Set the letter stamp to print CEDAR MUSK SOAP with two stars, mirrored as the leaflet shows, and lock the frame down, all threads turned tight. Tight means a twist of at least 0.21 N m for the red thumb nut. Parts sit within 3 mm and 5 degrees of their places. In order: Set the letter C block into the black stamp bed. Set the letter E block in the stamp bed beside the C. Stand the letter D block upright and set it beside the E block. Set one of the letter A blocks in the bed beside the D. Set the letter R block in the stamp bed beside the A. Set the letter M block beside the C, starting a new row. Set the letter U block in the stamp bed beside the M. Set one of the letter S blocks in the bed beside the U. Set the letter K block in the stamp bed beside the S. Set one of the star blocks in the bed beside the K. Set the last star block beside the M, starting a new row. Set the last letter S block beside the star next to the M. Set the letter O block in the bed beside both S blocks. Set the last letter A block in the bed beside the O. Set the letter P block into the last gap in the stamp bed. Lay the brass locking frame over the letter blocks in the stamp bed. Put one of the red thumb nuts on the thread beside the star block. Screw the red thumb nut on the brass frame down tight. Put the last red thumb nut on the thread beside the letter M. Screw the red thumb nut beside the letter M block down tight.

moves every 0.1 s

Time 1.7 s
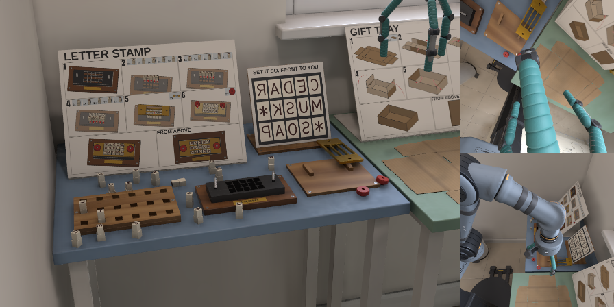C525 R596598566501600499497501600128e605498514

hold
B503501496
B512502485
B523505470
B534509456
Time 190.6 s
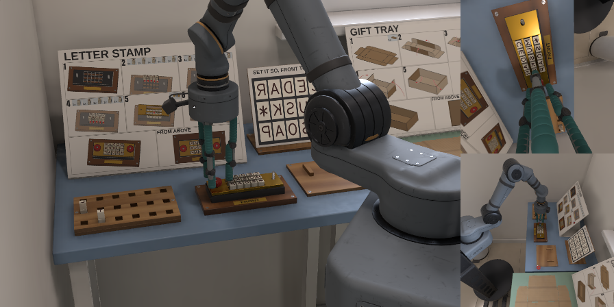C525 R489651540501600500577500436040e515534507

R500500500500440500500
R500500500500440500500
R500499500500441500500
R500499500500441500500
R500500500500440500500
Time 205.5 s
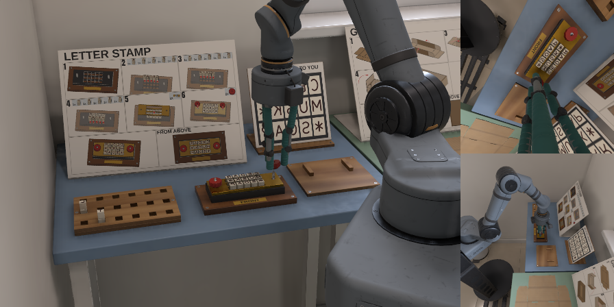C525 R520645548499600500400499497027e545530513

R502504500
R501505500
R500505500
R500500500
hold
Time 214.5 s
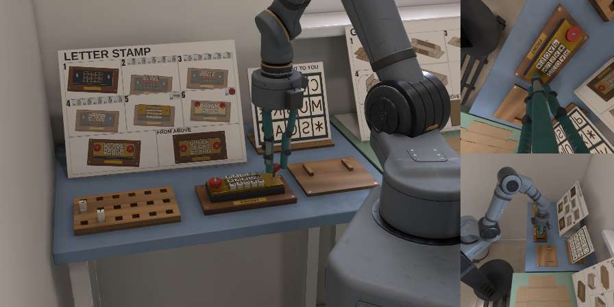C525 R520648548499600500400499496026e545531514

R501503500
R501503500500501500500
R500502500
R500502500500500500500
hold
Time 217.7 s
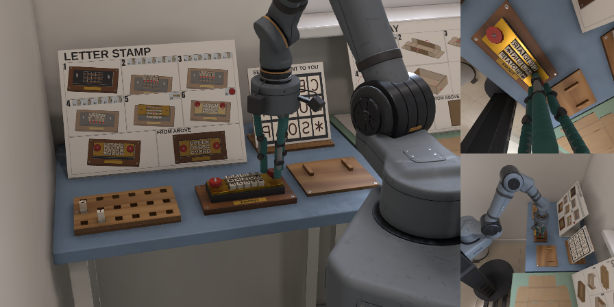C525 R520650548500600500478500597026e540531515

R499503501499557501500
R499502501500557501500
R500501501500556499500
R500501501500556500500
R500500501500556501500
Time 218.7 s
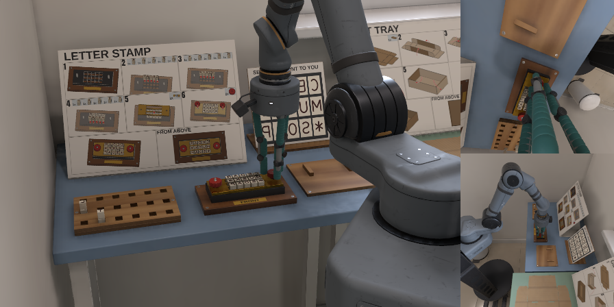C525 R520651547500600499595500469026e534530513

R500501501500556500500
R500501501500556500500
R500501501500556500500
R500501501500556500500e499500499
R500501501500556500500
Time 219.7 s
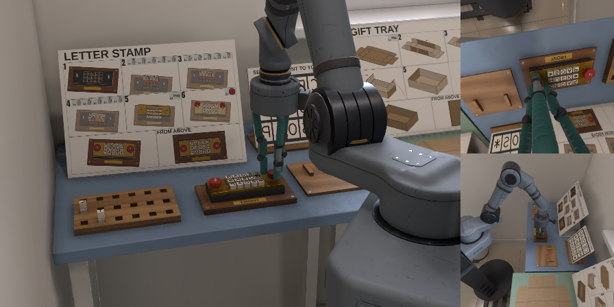C525 R520651547500600500426500433026e530532510

hold
R500500501500502500500
hold
hold
R500500501500488500514
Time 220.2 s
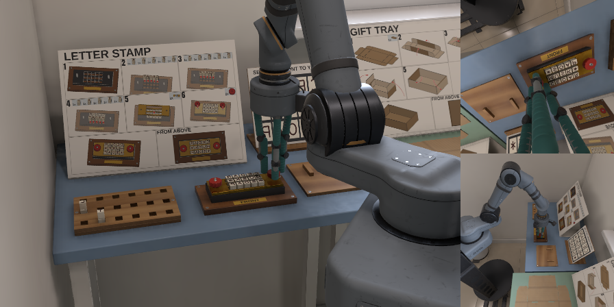C525 R520651547500600499419500442026e529532510

R500499501500475500500
R500498501501459500500
R500498500500447500500
R500499499500441500500
R500500500500441500500
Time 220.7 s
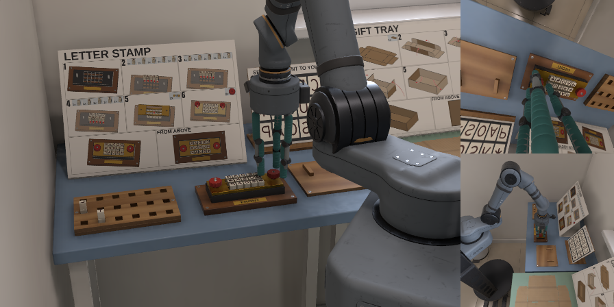C525 R520650548500600500485500401040e531531511

R500501500500441500500
R500500500500441500500
R500500500500441500500
R500500500500441500500
R500500500500441500500
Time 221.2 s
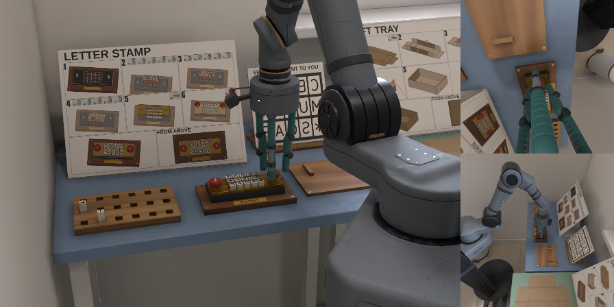C525 R520650548500600500582500443040e533530512

R500500500500441500500
R500500500500441500500
R500500500500441500500
R500500500500441500500
R500500500500441500500
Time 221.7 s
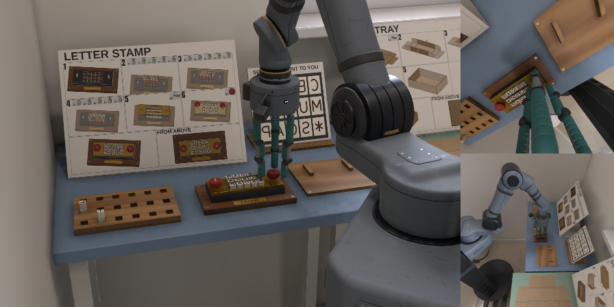C525 R520650548500600500588500548040e536530513

R500500500500441500500
R500500500500441500500
R500500500500441500500
R500500500500441500500
R500500500500441499500
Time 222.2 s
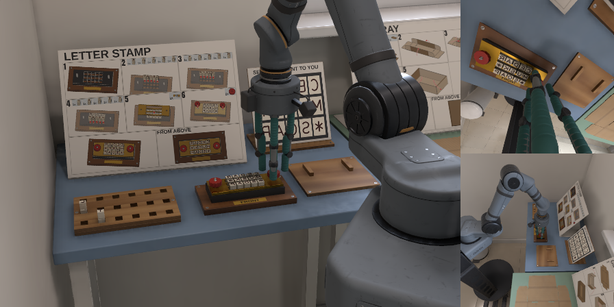C525 R520650548500600500507500600040e539531514

R500500500500441499500
R500500500500441500500
R500500500500441500500
R500501500500441500500
R500501500500445500500
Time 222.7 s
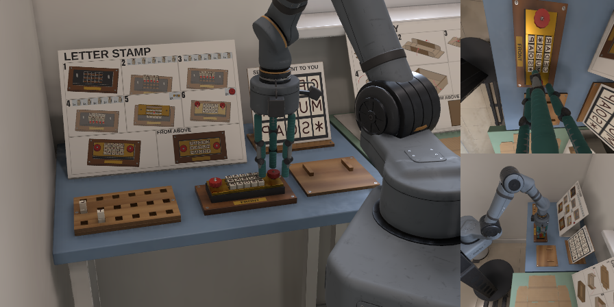C525 R520651548500600500408500540040e541532515

R500500500500465500500
hold
hold
hold
R500500500500511500481
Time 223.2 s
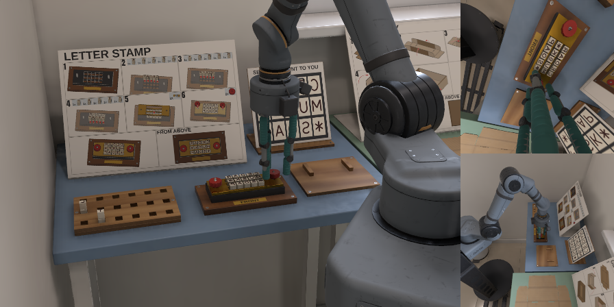C525 R520651548500600500401500511040e542532515

R500500500500524500500
R500500500500540500500
R500500500500552500500
R500500500500558500500
R500500501500559500500e500499500
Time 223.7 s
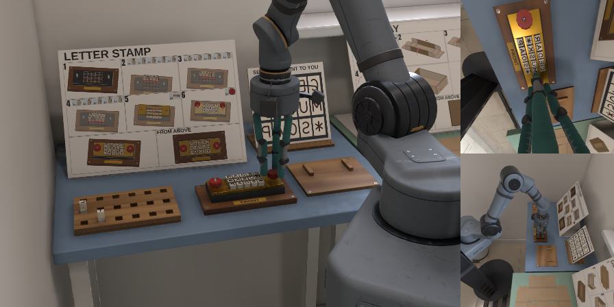C525 R520651548500600500428500570027e540531515

R500500501500559501500
R500500501500559501500
R500500501500559500500
R500500501500559500500
R500500501500559500500
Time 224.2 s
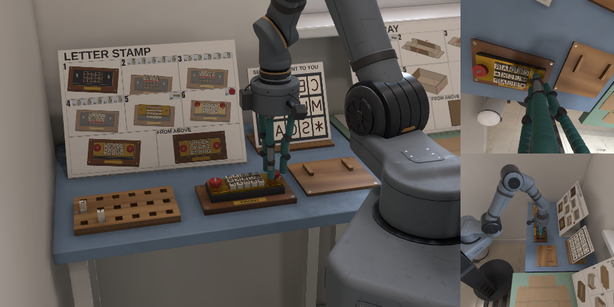C525 R520651547500600500530500595026e539531515

R500500501500559500500
R500500501500559501500
R500500501500559501500
R500500501500559501500
R500500501500559500500
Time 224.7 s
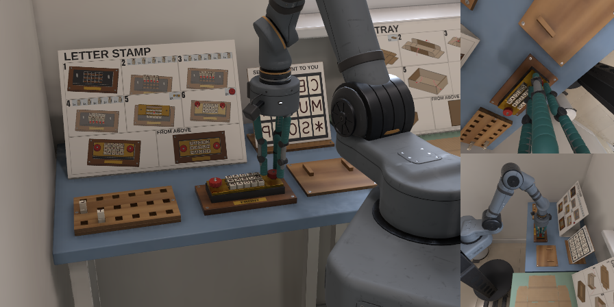C525 R520651547500600500600500504026e536530514

R500500501500560500500
R500500501500559501500
R500500501500559501500
R500500501500559500500
R500500501500559500500
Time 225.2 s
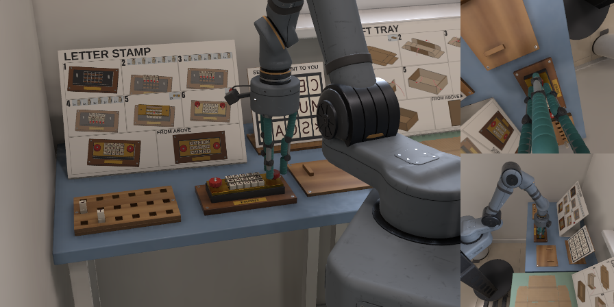C525 R520651547500600500548500412026e533530512

R500500501500559500500
R500500501500559500500
R500500501500559500500
R500500501500559500500
R500499501500555500500
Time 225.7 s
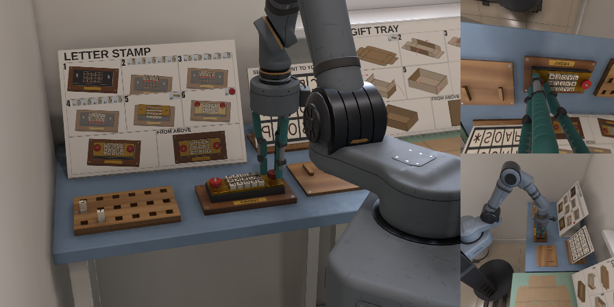C525 R520651547500600500443500418026e530531510

R500499501500534500500
R500499501500512500500
hold
hold
R500499501500488500514e505497503
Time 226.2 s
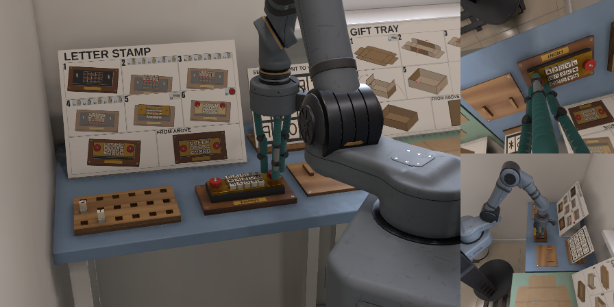C525 R520651547500600500420500440026e529532510

R500499501500475500500
R500499501500460500500
R500500499500447500500
R500500499500442500500
R500501500500441500500
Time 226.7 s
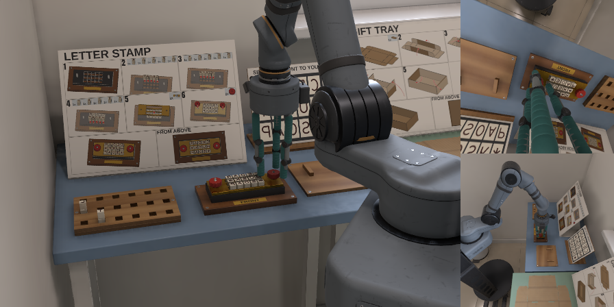C525 R520650548501600500486500401040e531530511

R500501500500441500500
R500500499500441500500
R500499500500441500500
R500500500500441500500
R500500500500441500500
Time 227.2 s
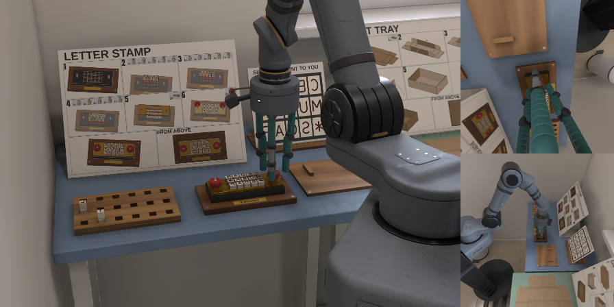C525 R520651548500600500583500444040e534530513

R500500500500442500500
R500500500500442500500
R500500500500441500500
R500500500500441500500
R500500500500442500500
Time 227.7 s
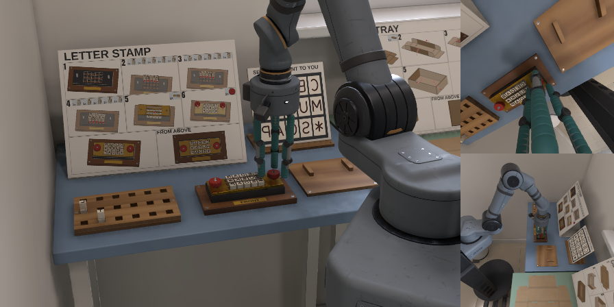C525 R520650548500600500587500549040e537530514

R500500500500442500500
R500500500500441500500
R500500500500441499500
R500500500500441499500
R500500500500441500500
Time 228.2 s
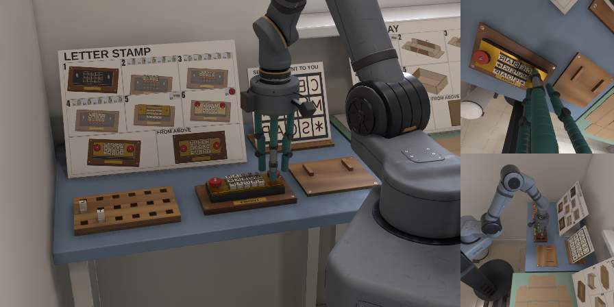C525 R520650548500600500496500600040e539531515

R500500500500442500500
R500500500500442500500
R500500500500441500500
R500500500500441500500
R500501500501445500500
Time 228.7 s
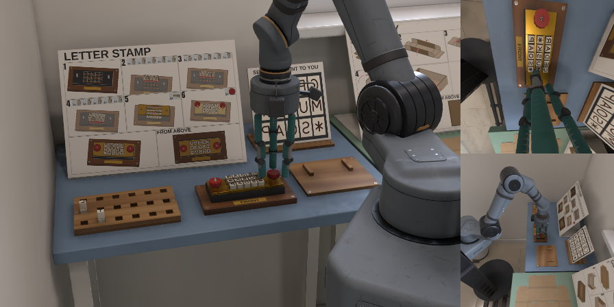C525 R520651548500600500414500551040e542532515

R500501500501466500500
R500500500500488500500
hold
hold
R500500500500512500481
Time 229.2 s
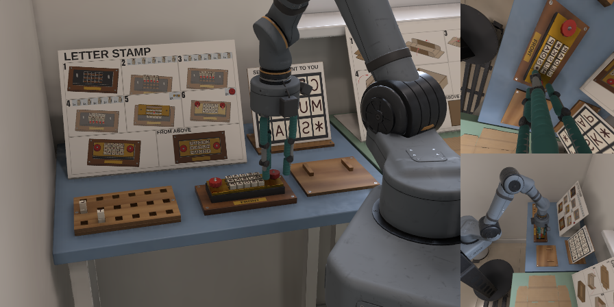C525 R520651548500600500401500511040e542532515

R500500500500525500500
R500500500500540500500
R500500500499552500500
R500500500499557500500
R500500500500558500500
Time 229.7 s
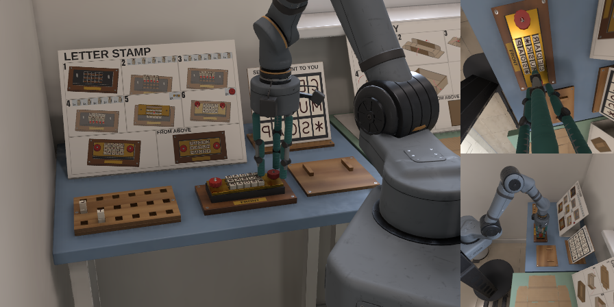C525 R520651548500600500438500578036e541531515

R500500500500558500500
R499500500500559500500
R499500500500559500500
R500500501500559501493
R500500501500558501500
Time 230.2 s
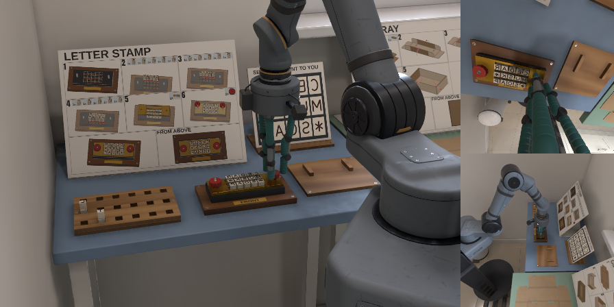C525 R520651547500600500542500591027e538530515

R500500501500558500500e499500499
R500500501500559500500
R500500501500559501500
R500500501500559501500
R500500501500559500500
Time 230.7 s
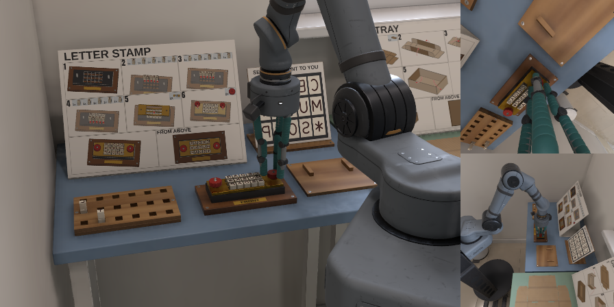C525 R520651547500600500600500504027e536530514

R500500501500559500500
R500500501500559501500
R500500501500559501500
R500499501500559500500
R500499501500558500500
